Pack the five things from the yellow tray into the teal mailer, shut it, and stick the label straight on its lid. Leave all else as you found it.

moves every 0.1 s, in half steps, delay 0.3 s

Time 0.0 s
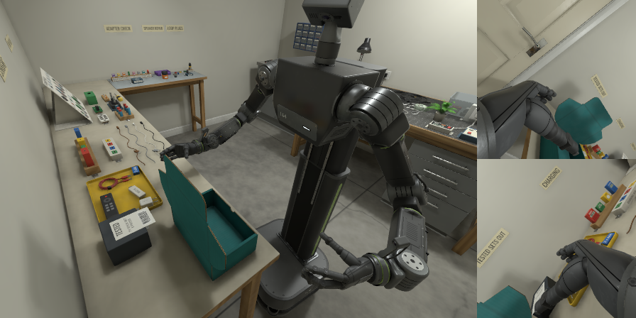C535 R442617426487489401401502513081t513490603i518589604m503590605r489590602l476588586e518608521 L547607321418489557557497582081t513510603i518411604m503411605r489410602l476412586e636610378

hold
R499498502498500499500
R493492502492500493500
R484484506477502480500
R469472512460504467500
R453462519440506451500e474492496
R437454529421506437500e463488497
R421452539403508425500e455484497
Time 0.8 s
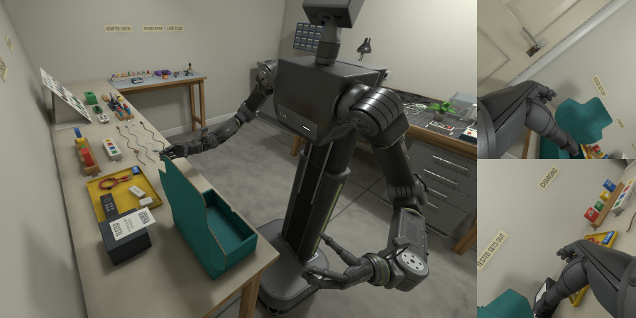C535 R441616427486485402401507513081t513490603i518589604m503590605r489590602l476588586e517608521 L547607321418489557557497582081t513510603i518411604m503411605r489410602l476412586e636610377

R405452551386510414500e453482496
R394458562370512405500e447478495
R388468573355514398500e445474494
R387484579344518393500e443470495
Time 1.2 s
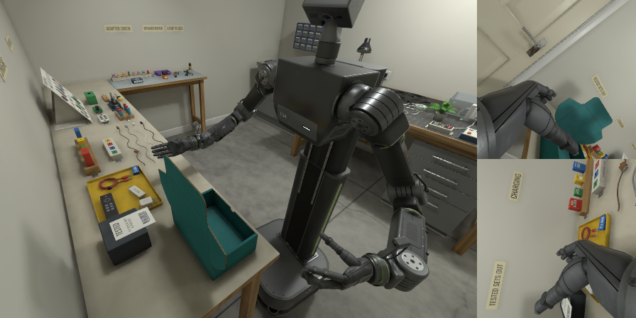C535 R431608431473453416410542505081t513490603i518589604m503590605r489590602l476588586e512606520 L547607321418489557557497582081t513510603i518411604m503411605r489410602l476412586e636610377

R392500581332522391500e442464497
R401516579326530391500e442458499
R416528571321536394500e442454499
R434536560320544398500e446450500
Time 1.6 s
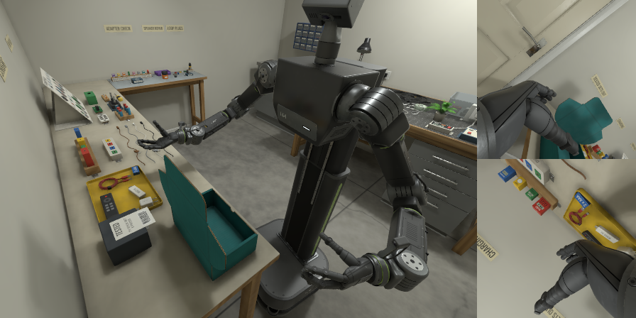C535 R411602444434432470444572460081t513490603i518589604m503590605r489590602l476588586e503602520 L546607321418489557557497582081t513510603i518411604m503411605r489410602l476412586e636610377

R453538546322552403500e449448502
R471532533327558409500e455448503
R487526521338564414500e461450505
R499516510350566422500e467452507 L504498501
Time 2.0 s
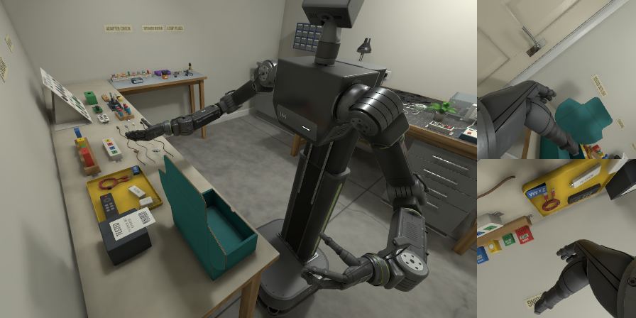C535 R395607459407488534464528411081t513490603i518589604m503590605r489590602l476588586e493595519 L546607321418489557557496582081t513510603i518411604m503411605r489410602l476412586e636610377

R508506500365568428500e471454506
R514498496380566435500e475456507
R517490493396562442500e481462507
R517486493415554449500e486468506
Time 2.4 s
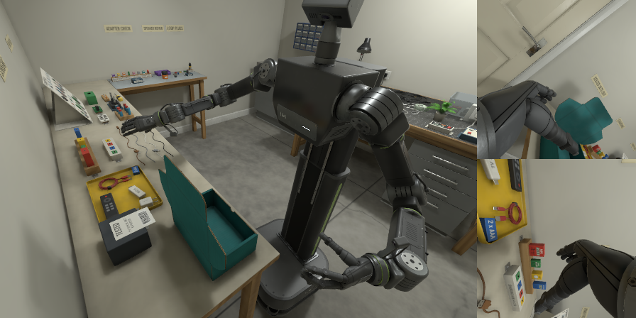C535 R392615464435568535433471432081t513490603i518589604m503590605r489590602l476588586e486587520 L546607321418489557557496582081t513510603i518411604m503411605r489410602l476412586e636610377

R514484494435544460500e488474505
R512486495453534469500e491482502 L502500501
R507490496470522481500e494488500
hold
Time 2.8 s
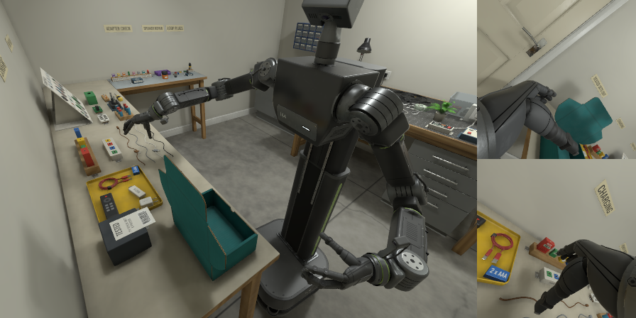C535 R395615462471596497406471482081t513490603i518589604m503590605r489590602l476588586e483581521 L547606321418489557557496582081t513510603i518411604m503411605r489410602l476412586e636610378

hold
hold
R504498501500500500500
hold
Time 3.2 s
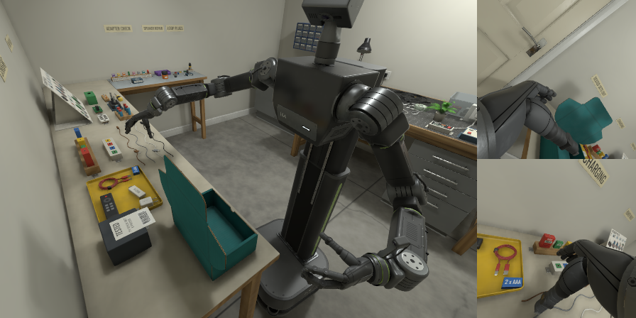C535 R396614460482596480402483503081t513490603i518589604m503590605r489590602l476588586e482578521 L547607321418489557557496582081t513510603i518411604m503411605r489410602l476412586e636610378

hold
hold
hold
R504496501
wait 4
B498496507
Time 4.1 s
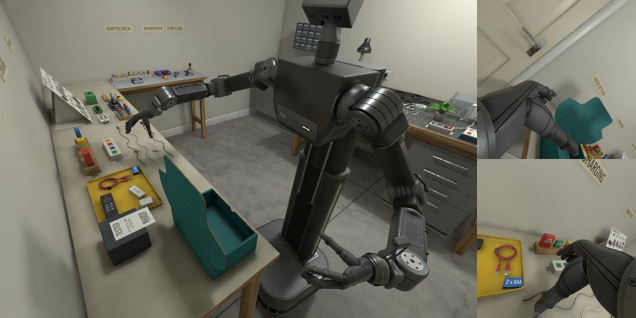C535 R397614460483596480402483503081t513490603i518589604m503590605r489590602l476588586e482578522 L546607321418489557557496582081t513510603i518411604m503411605r489410602l476412586e636610378

B494489518
B490482531
R502500507 B486475542
B483468553
B481463561
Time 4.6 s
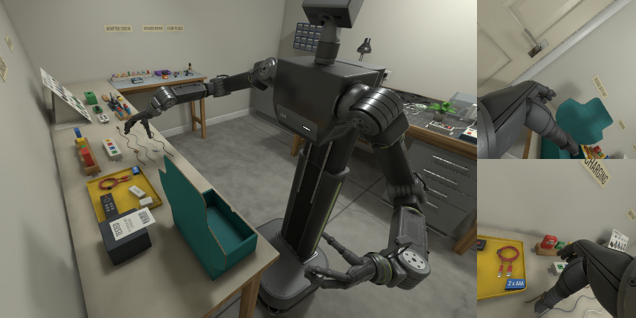C535 R396613457483596479401483501081t513490603i518589604m503590605r489590602l476588586e480578522 L549607321417489555555496583081t513510603i518411604m503411605r489410602l476412586e637610381

B480459568
B479456573
B478455576
B478455575
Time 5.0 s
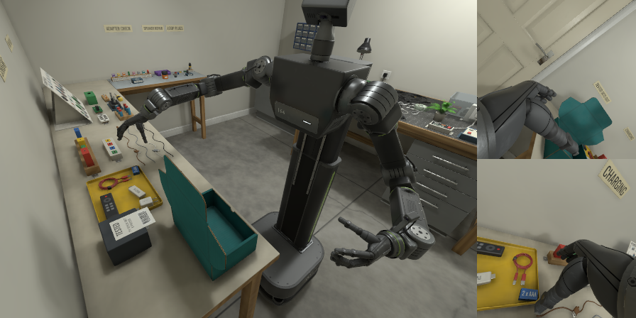C535 R395613445486596477403483486081t513490603i518589604m503590605r489590602l476588586e467578521 L567607334410489541542497591081t513510603i518411604m503411605r489410602l476412586e644610406

B478456573
B479459569
B481463562
B484468553
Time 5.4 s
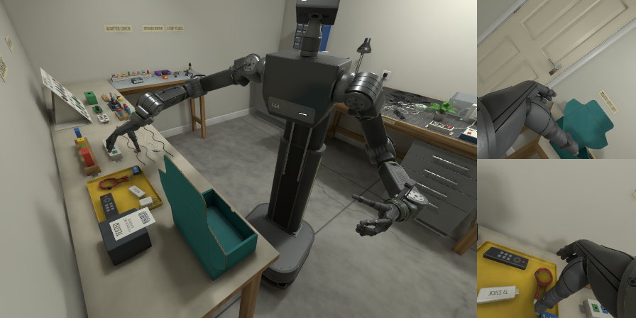C535 R395614425492596474408483464081t513490603i518589604m503590605r489590602l476588586e449578515 L588606356403489520520497598081t513510603i518411604m503411605r489410602l476412586e647610443

B487474543
B490482532
B494489520
hold
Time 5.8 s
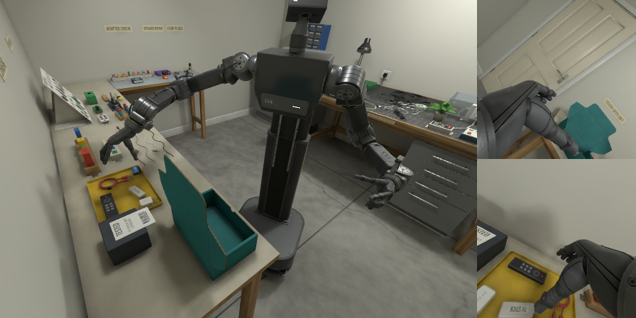C535 R399613409497596473417483447081t513490603i518589604m503590605r489590602l476588586e435578507 L601606378401489501501497600081t513510603i518411604m503411605r489410602l476412586e643610475

hold
hold
hold
hold
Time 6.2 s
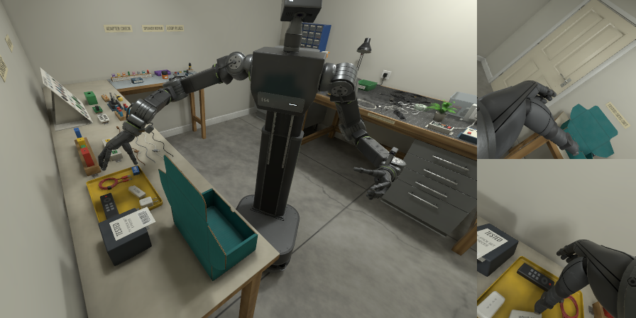C535 R401613404499596473421483442081t513490603i518589604m503590605r489590602l476588586e430578504 L605606386401489494494497600081t513510603i518411604m503411605r489410602l476412586e640610485

hold
hold
Ri501500500r500491501l500498501
Rm501500500r500464495l502480506
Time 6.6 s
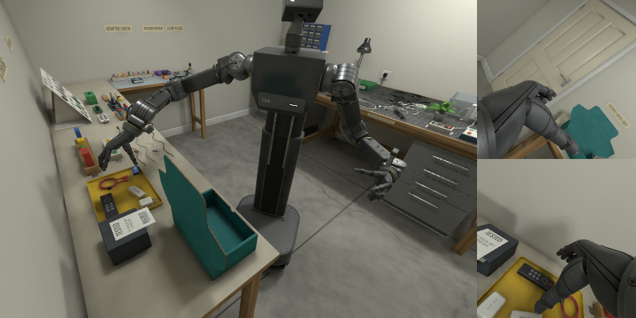C535 R401614403499596473420483442081t513490603i518589604m503590605r489590602l476588586e430578504 L605607385401489494495496600081t513510603i518411604m503411605r489410602l476412586e641610485

Ri502500500m502500500r502446473l505455497
Rr502457456l506449473
Rl504467460
hold
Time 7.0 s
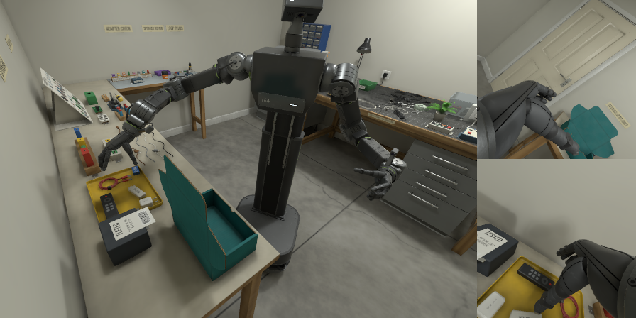C535 R401614403499596473420483442081t513490603i518589604m504590605r489576603l477582588e430578504 L605607385401489494495496600081t513510603i518411604m503411605r489410602l476412586e640610485

Rl500500488
Ri500499500r500501496l500501496
R493504494t500506501i500491501m500494500
R480514484501500498500t500511501i500486501m500488500
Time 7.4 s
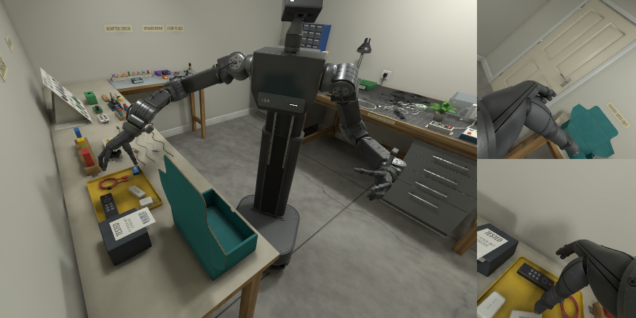C535 R401614403499596473420483442081t513489603i520589604m505590605r491533560l482532554e430578504 L605607385401489494495497600081t513510603i518411604m503411605r489410602l476412586e640610485

R464530466t500511501i500486501m500488500r500500499
R447546453501500498500t500512500i500495500m500488500
R443562445502502499500t500505500i500496500m500495500
R445572448507504498500t500505500m500495500
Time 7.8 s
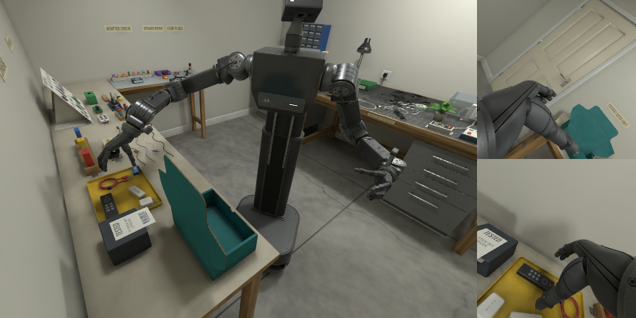C535 R400615402499596473420483442074t513495604i520580605m505584605r491534556l482533551e431579503 L605607386401489494495497600081t513510603i518411604m503411605r489410602l476412586e640610485

R458570458508504500500t500507500i500497500r500500499l500500499
R476560474508504500500t501519499i500492500m500492499r500500497l500500498
R489540488t500504500i500498500m500497500r500500499l501500500
R497522497t500495500i500501500m500501500r500500501
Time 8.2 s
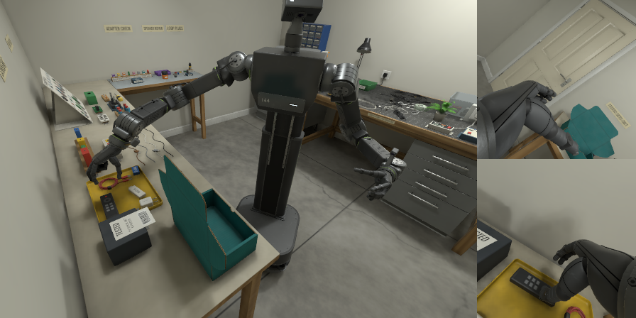C535 R391624394501597475420486442056t513505605i520572606m505573605r491534556l482533550e434584490 L605607385401489494495496600081t513510603i518411604m503411605r489410602l476412586e640610485

R499508502l500500501
hold
hold
hold
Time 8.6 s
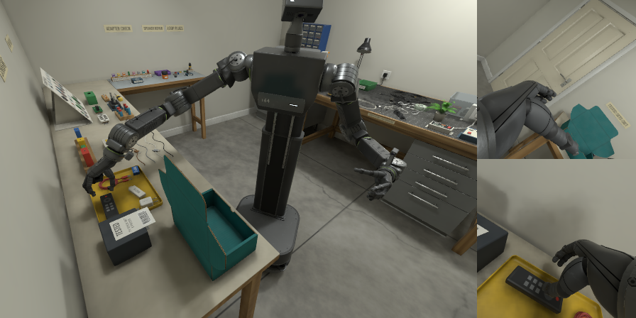C535 R388632391501598479419488443044t513513605i520569606m505569605r491534555l482533550e437586482 L605607385401489494495496600081t513510603i518411604m503411605r489410602l476412586e640610485

R501522502
R501548502
R501572502
R504578501
R502570501
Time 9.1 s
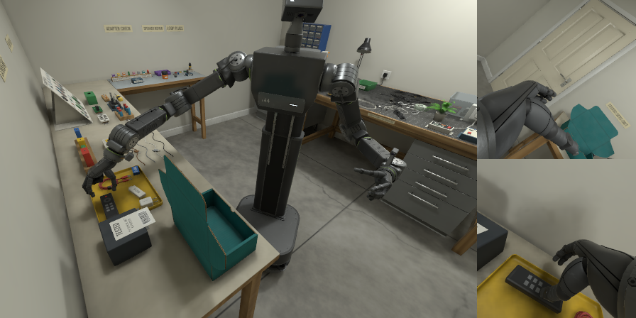C535 R387633391501598479419488443051t513507605i520571606m505571605r491534556l482533550e437587482 L605607386401489494495496600081t513510603i518411604m503411605r489410602l476412586e640610485

R502554501
R501532502
R501514502
hold
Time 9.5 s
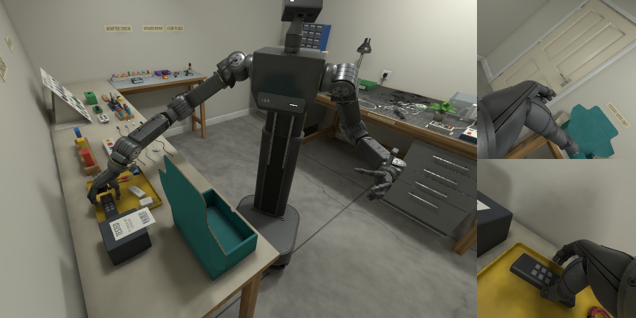C535 R387646391501598479419488443051t513507605i520571606m505571605r491534556l482533550e440590479 L605607385401489494495496600081t513510603i518411604m503411605r489410602l476412586e640610485

hold
hold
Rt500504500i500498500m500497500
Rt500506500i500496500m500495500
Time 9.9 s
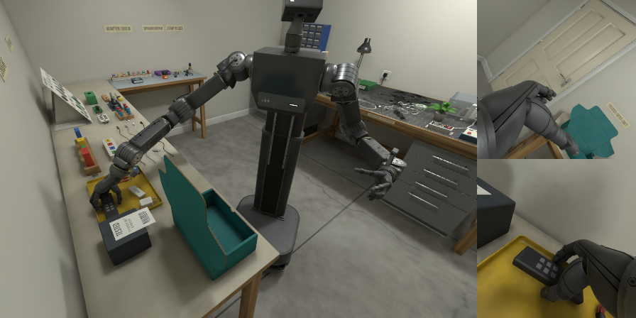C535 R388650391501598479419488443051t513507605i520571606m505571605r491534556l482533550e442592477 L605607386401489494495497600081t513510603i518411604m503411605r489410602l476412586e640610485

Ri500496500m500495500
Rt500505500i500495500m500495500
Rt500504500i500495500m500495500
Rt500504500i500495500m500495500
Rt499500500i500499500m500499500
